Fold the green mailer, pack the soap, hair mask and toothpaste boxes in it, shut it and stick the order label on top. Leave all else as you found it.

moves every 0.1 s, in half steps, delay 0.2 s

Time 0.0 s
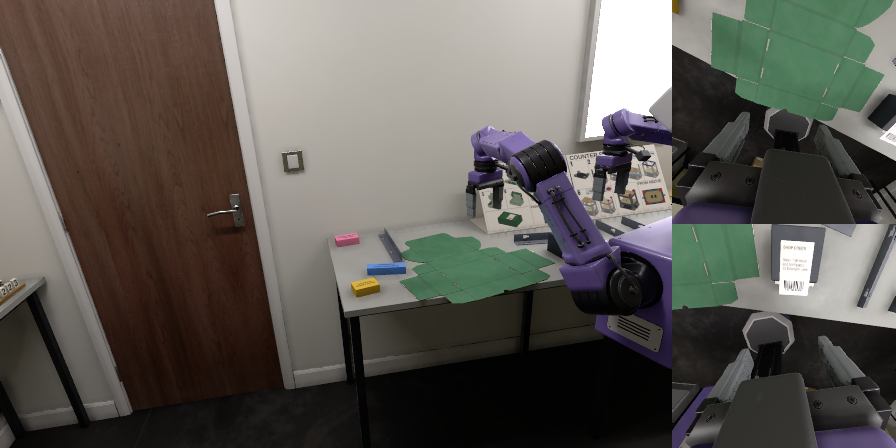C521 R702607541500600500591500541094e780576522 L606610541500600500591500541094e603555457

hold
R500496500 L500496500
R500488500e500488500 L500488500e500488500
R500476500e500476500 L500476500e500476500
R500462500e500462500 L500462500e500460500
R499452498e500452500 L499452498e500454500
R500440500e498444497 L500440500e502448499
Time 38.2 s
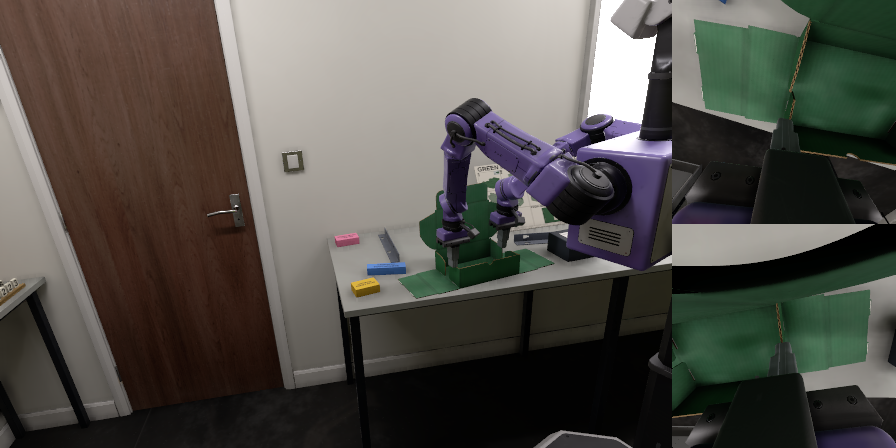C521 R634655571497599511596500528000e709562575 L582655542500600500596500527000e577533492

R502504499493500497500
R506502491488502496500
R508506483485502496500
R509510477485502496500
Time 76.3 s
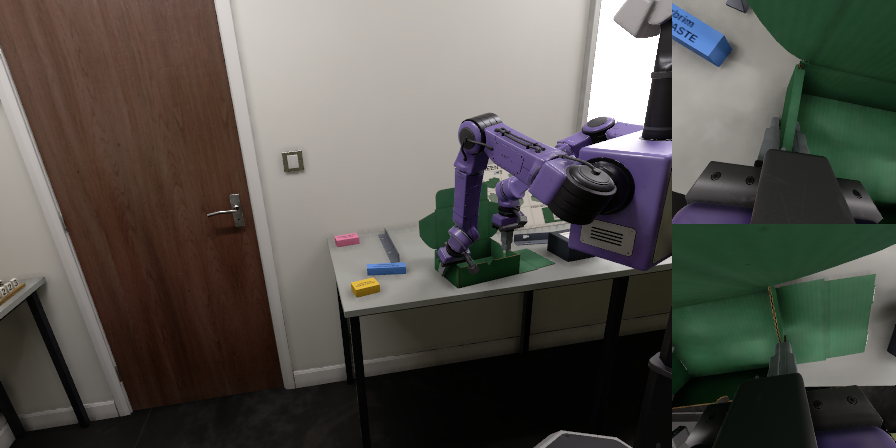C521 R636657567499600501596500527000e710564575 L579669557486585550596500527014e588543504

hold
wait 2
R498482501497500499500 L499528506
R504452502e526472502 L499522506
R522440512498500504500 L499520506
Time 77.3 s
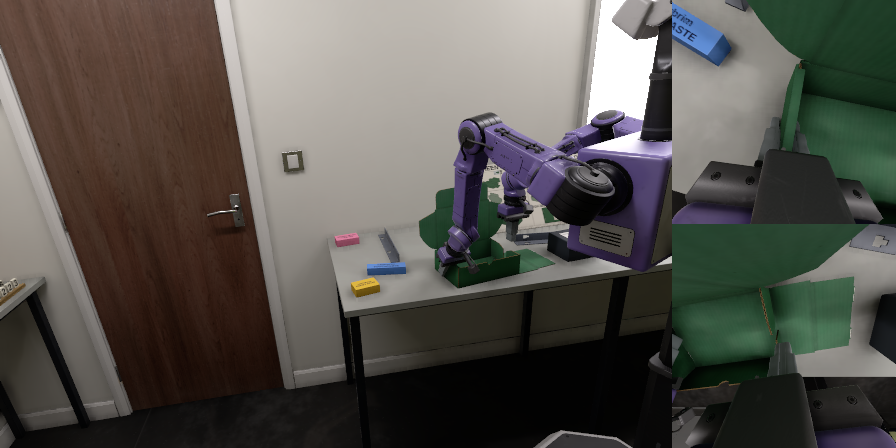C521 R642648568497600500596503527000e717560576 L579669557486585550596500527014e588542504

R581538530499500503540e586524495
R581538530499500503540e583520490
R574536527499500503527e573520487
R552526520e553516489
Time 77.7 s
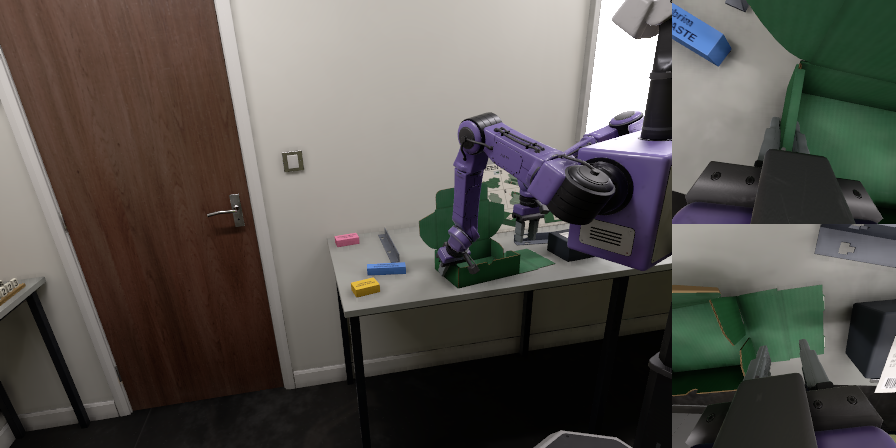C521 R657653573495600500596505527053e733561576 L579669557486585550596500527014e588542504

R527516511e527508494
R507506507
hold
hold
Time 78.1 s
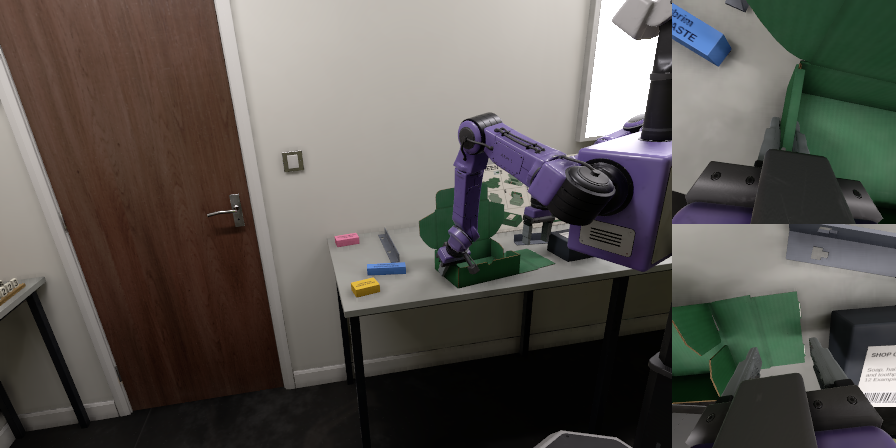C521 R666657575493600499596507527069e744564574 L579669557486585550596500527014e588543504

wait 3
R493504504
R493504507
hold
hold
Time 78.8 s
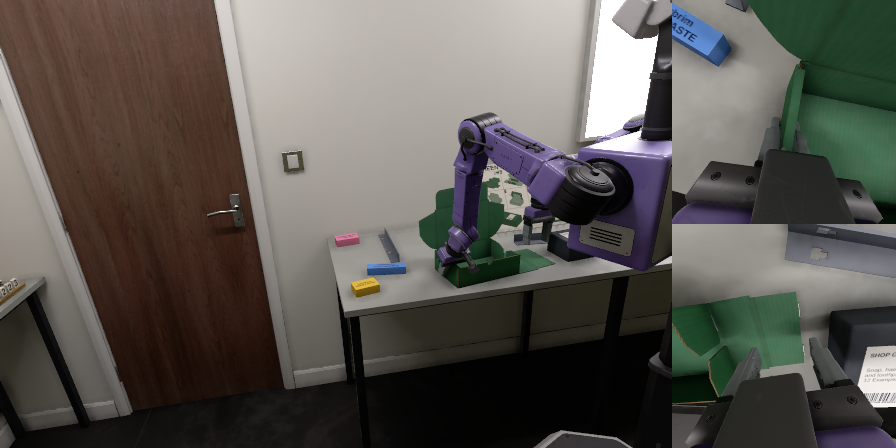C521 R666657576494600499596506527069e744564574 L579669557486585550596500527014e588542504

R497504502
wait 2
R498530501
R498558501
R500580500499502498500
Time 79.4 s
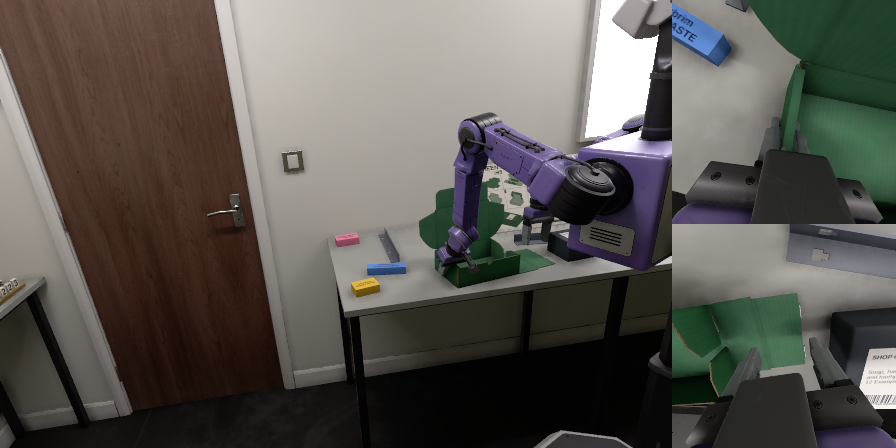C521 R666657576494600499596506527069e743565574 L579669557486585550596500527014e588542504

R501578502e479538505
R497554499500502500500
R493528500
R486508500
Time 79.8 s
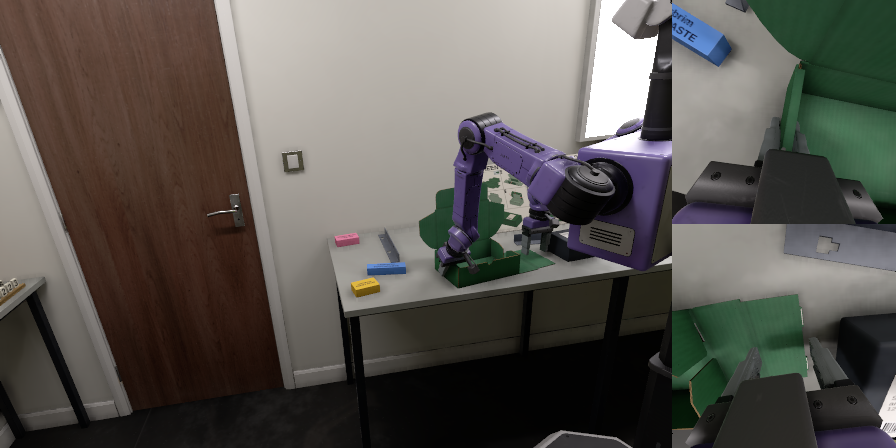C521 R666670576494600499596506526069e739571575 L579669557486585550596500527014e588542504

R480504499
R483508500501500497500
R488512501501500494500
R491512501501500494500
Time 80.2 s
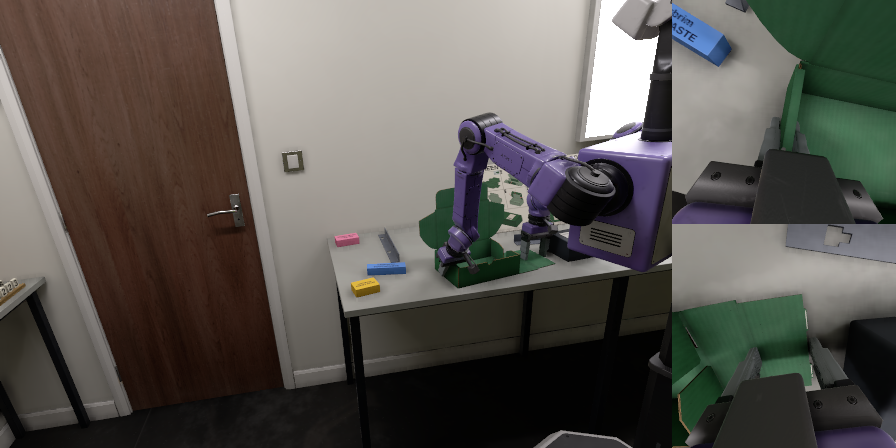C521 R664672575494600499596506526070e737571575 L579669557486585550596500527014e588543504

hold
hold
hold
R494506502504500488493
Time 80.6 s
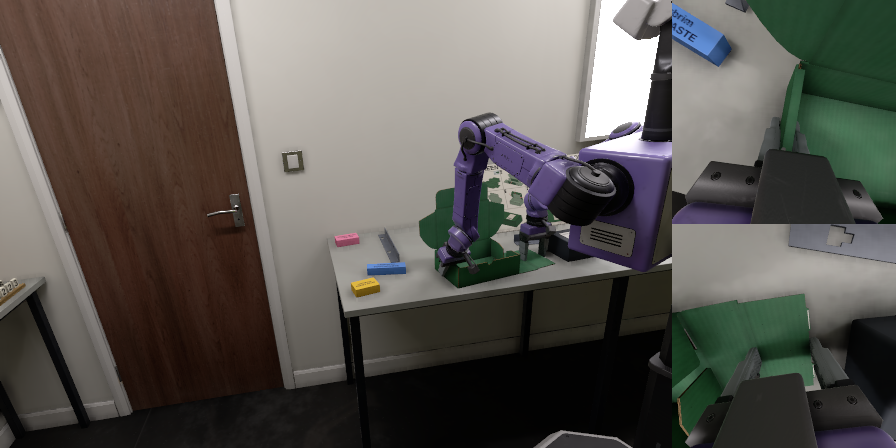C521 R664672575497600500597503526070e735571576 L579669557486585550596500527014e588543504

R495502503507500474500
R495498503510500462500e417488505
R491496501511500456500
R491496501512500453500
R488496501512500453496
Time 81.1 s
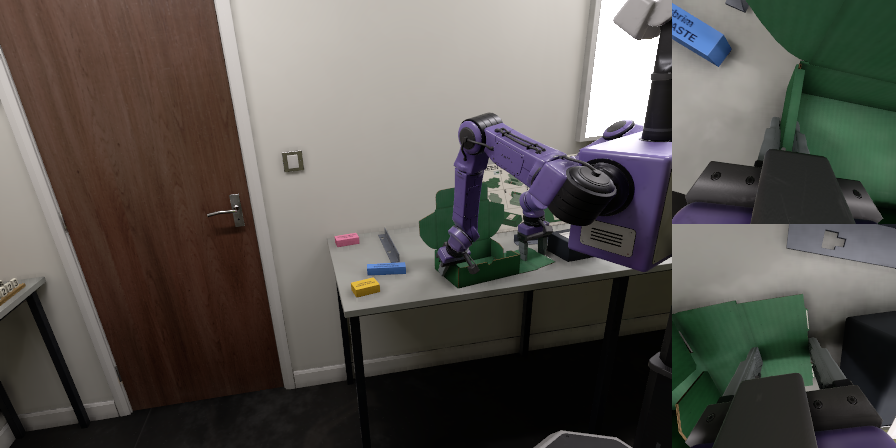C521 R665670575512599504596487525066e724568577 L579669557486585550596500527014e588543504

R486496500512498453500e388502481
R486496500512498453500e394510475
R486498500511498456500
R486498500511498459500
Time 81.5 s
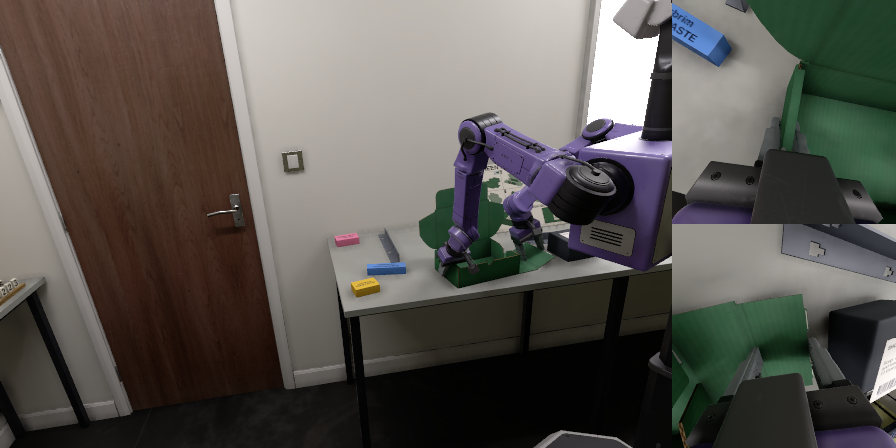C521 R664668575540591511588458522066e705566574 L579669557486585550596500527014e588543504

R488504501507498471500
R494508502502498492500
R509506506491498530500e575486529
R523504509481498568503e673476552
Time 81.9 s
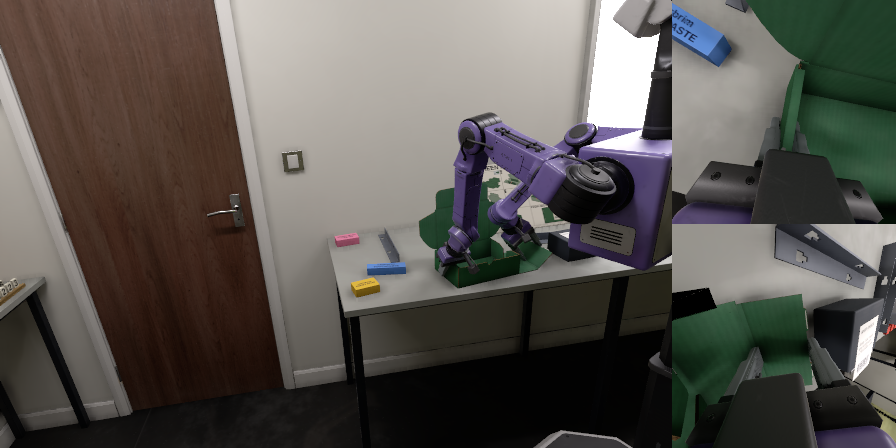C521 R662665575560578516576438519065e692568569 L579669557486585550596500527014e588543504

R524518510473498593500e730496548
R514532507473500600500e735526520
R501534504480500581500e680540495
R492526503486500555500e616534487
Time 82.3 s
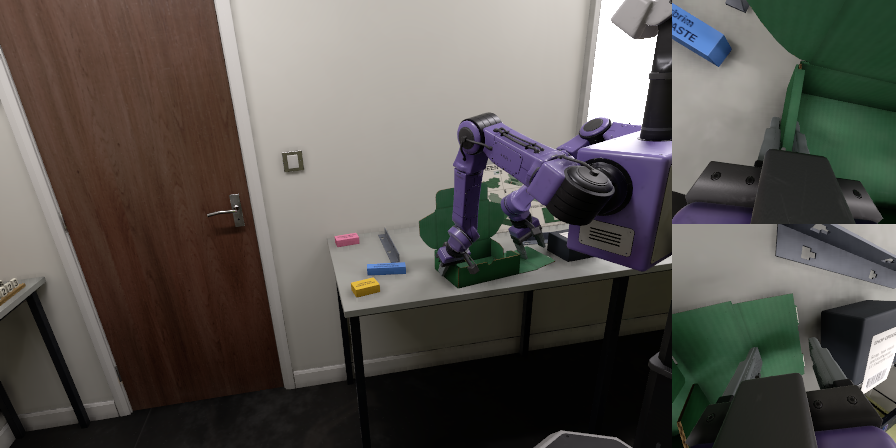C521 R666667575524597507593475525068e725567577 L579669557486585550596500527014e588543504

R481512501493500529500e549522491 L499522506
R476506497496500512500e511510498
R477488498497500509500
R481470501496500512500
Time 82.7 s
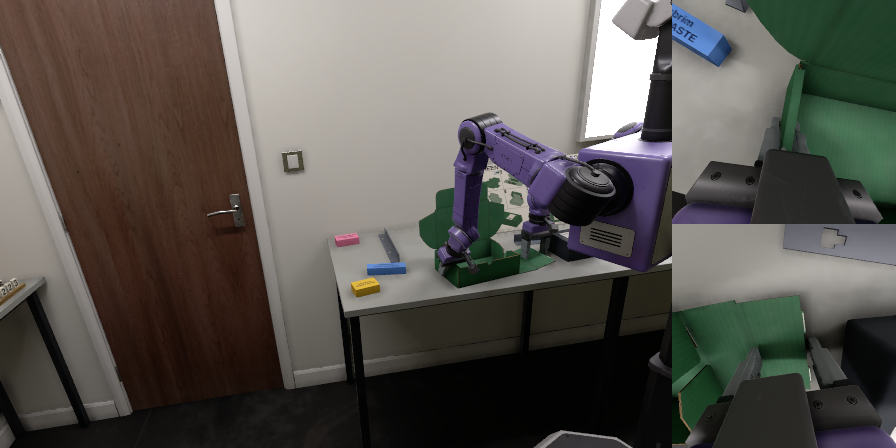C521 R665671575492600499596508526068e739571575 L579669557486585550596500527014e588543504

R477452498495500518500 L499522506
R471448496495500521500
R465452495493500522500
R459460494493498519500
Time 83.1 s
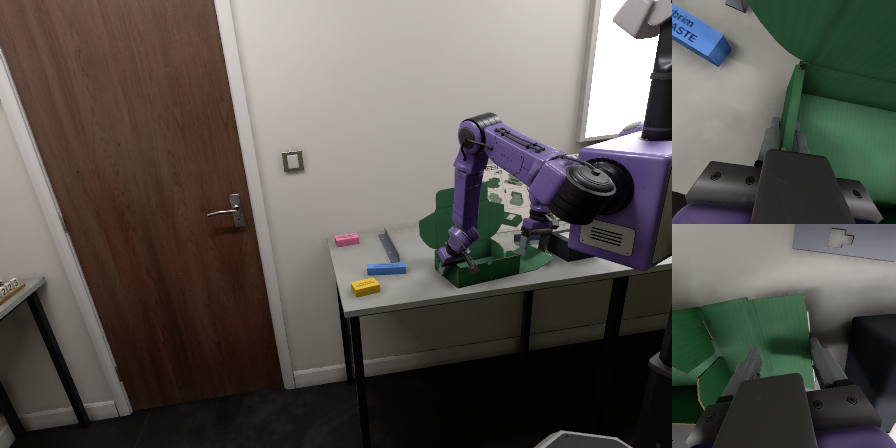C521 R663667575486599498596514525069e742570574 L579669557486585550596500527014e587543504

R447464490
R442470489e472494509
R476494497
R520520508
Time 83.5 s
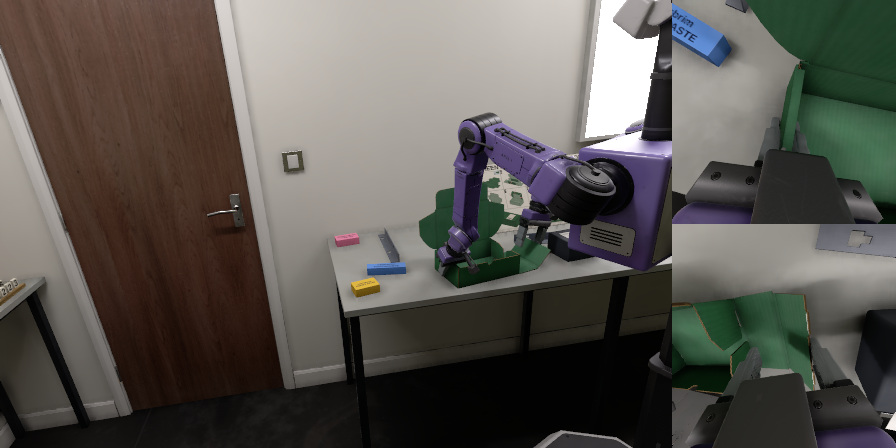C521 R656657573475597494593525525068e743567574 L579669557486585550596500527014e588543504

R538528513
R523518509498500501460
R503506505498500501460
R495502503500500500460
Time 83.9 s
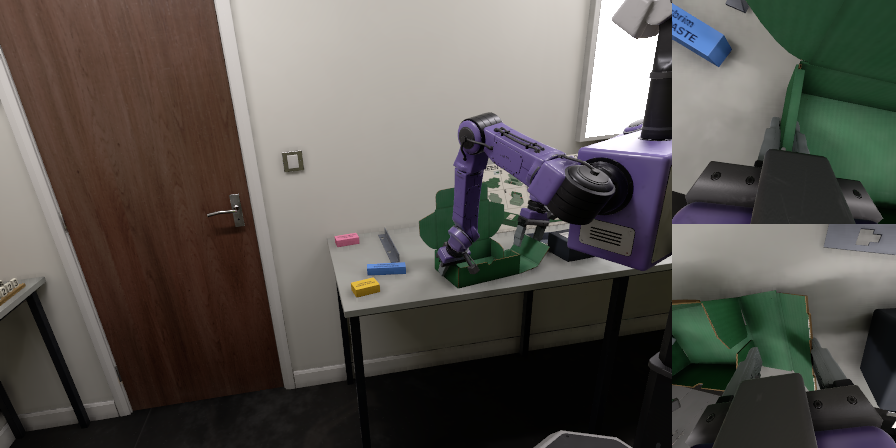C521 R657659573475597494593526525068e746568573 L579669557486585550596500527014e588543504

R495502503500500500464
hold
hold
hold
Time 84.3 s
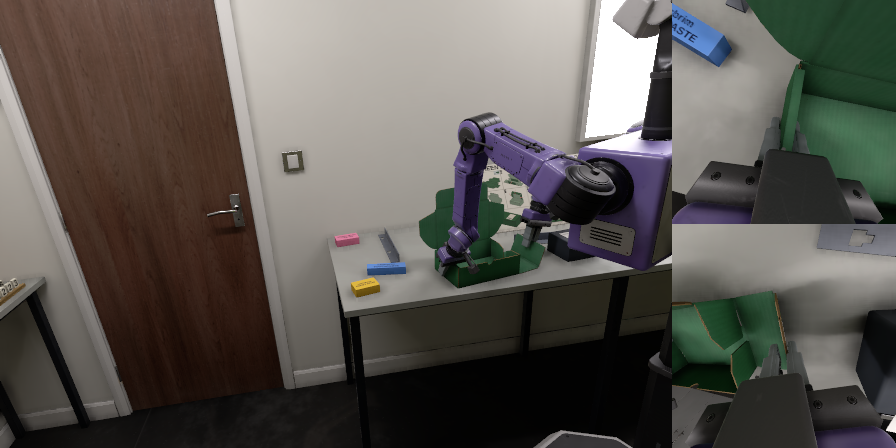C521 R658659573475597494593526525002e747569573 L579669557486585550596500527014e588543504

hold
R483466500502500489500
R468430495506500477500
R442406489506500469500e410440517
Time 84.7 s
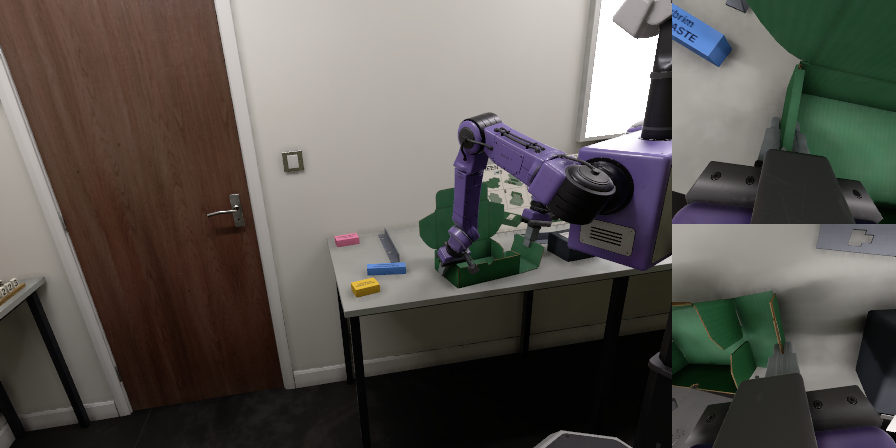C521 R658659573475597494593526525001e747569573 L579669557486585550596500527014e588543504

R419412484507500471500
R398434477508500476500
R388456474508500480500e354462495
R413478482505500487500
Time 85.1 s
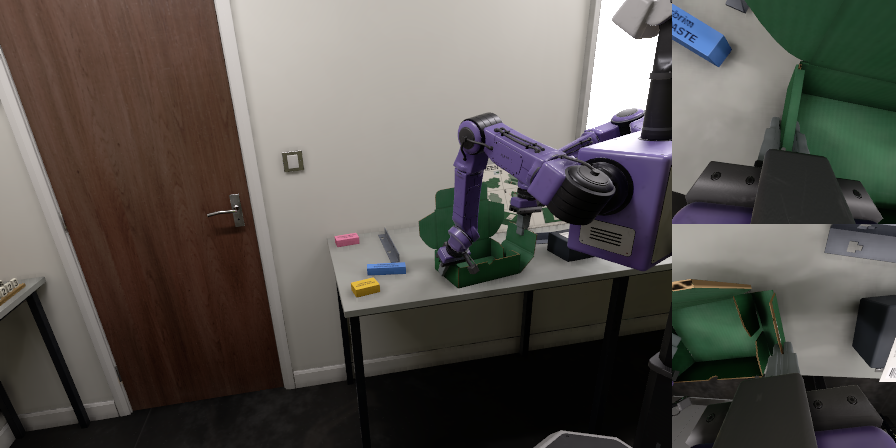C521 R647643570494600498597506525001e727557576 L579669557486585551596500527014e587543504

R451492492504500495540
R484498501503500501540
R496502505502500503525
hold
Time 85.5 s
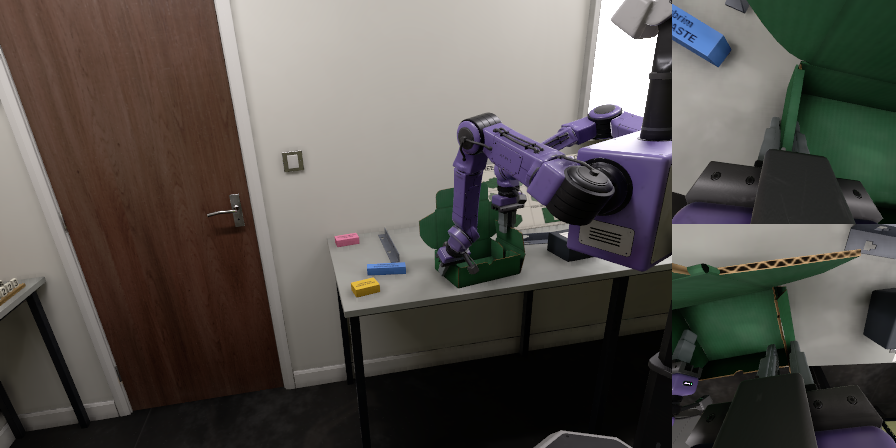C521 R636640567501600500597499525034e713555574 L579669557486585551596500527014e588542504

R489506502499500503521
R462518494496500512500 L498522504
R433532487492498524500
R422538485491498533500e489548505
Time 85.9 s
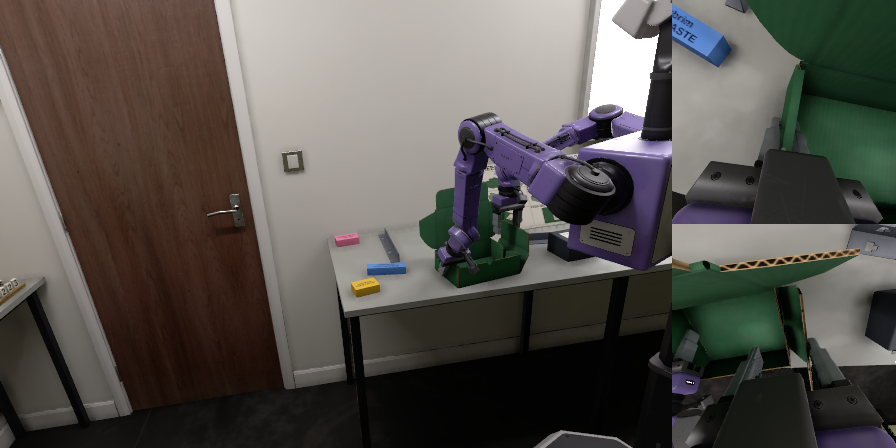C521 R635640567498600500597502525065e713555574 L579669557486585551596500527014e588543504

R433534487491500530500e496548505
R453532491493500522500e498542504
R471534496497500514494
R491534501498500508500
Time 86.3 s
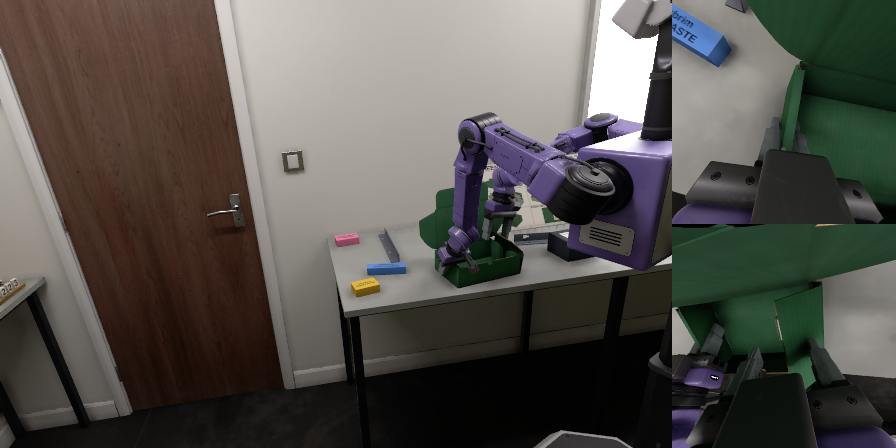C521 R624645564482598496595518525065e711561575 L579669557486585551596500527014e588542504

R510530508497500507484
R528526513498500504500
R534520515
R528516513
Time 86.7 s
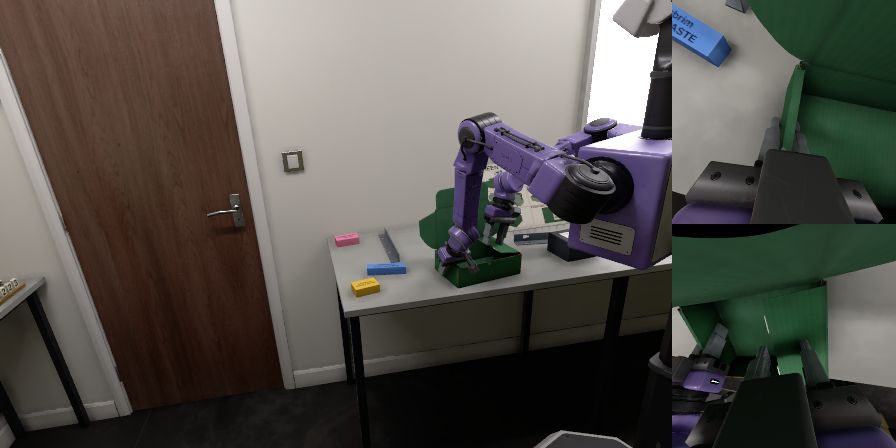C521 R623649564477597494594524525043e712565575 L579669557486585551596500527014e588542504

R516512509
R504508507
hold
hold
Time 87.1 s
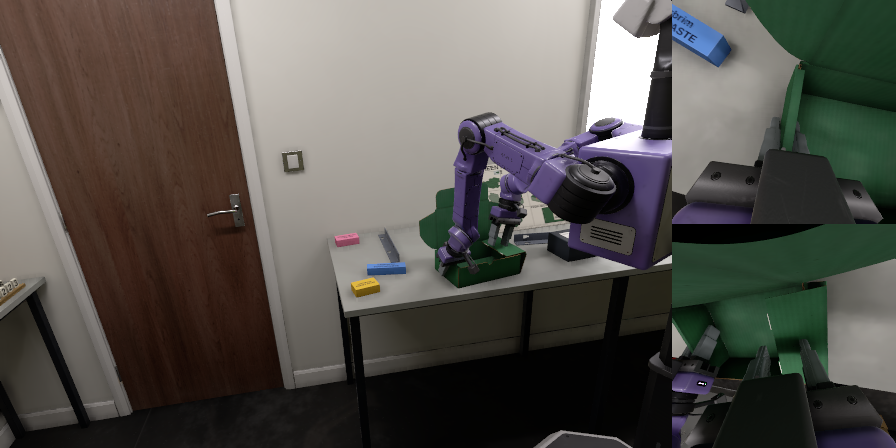C521 R628651565476597495594524525043e717565576 L579669557486585551596500527014e588543504

hold
R496506505500500500460
R496506505500500500460
R496506505500500500460
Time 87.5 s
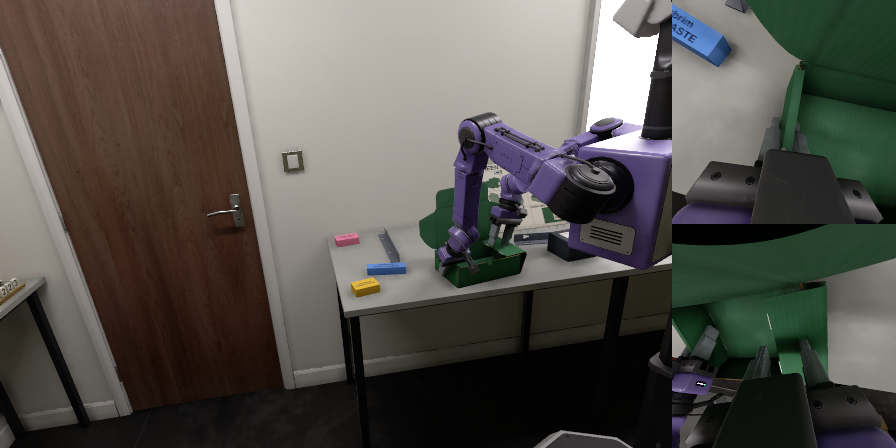C521 R628651565476597495594524525043e717565576 L579669557486585551596500527014e588542504

R498504504499500498489
hold
hold
R510504508501500494500e507500500
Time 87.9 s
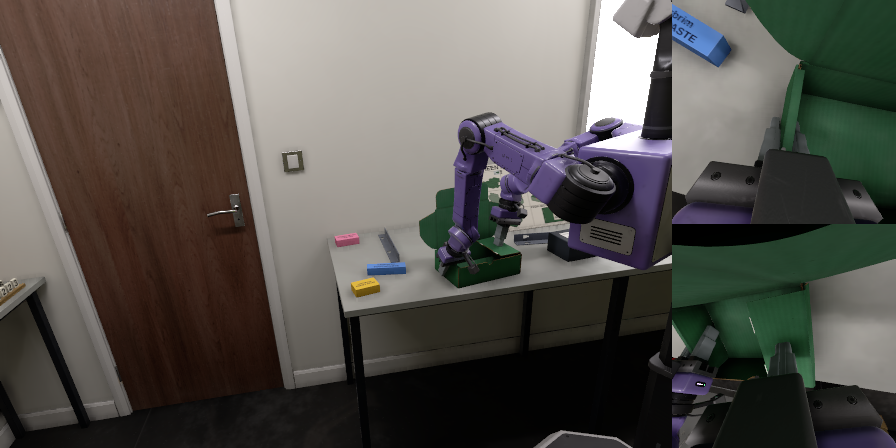C521 R628651565477597494594524525000e717565576 L579669557486585551596500527014e588542504

R532504515503500486500e510494501
R551504519505500479538e520488501
R561504522505500479500
R551510519504500485540
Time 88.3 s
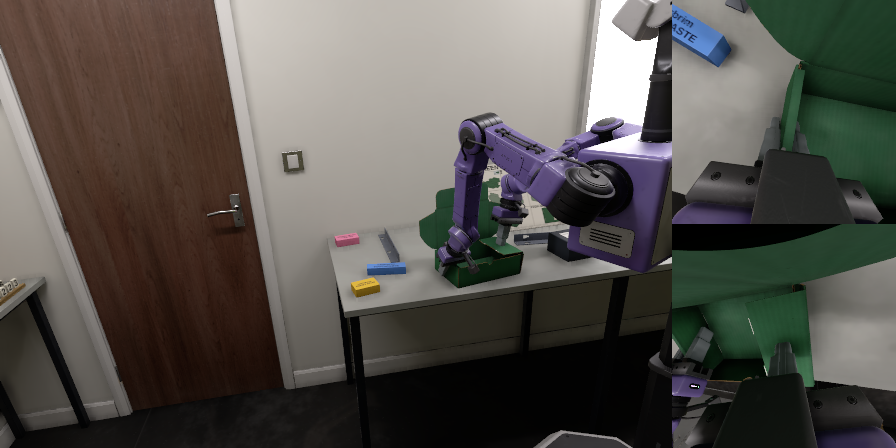C521 R633651566482598496595518526012e719564576 L579669557486585551596500527014e588543504

R531512513499500496538
R509518506497500509500
R495524503492500524500
R480522499491500530496
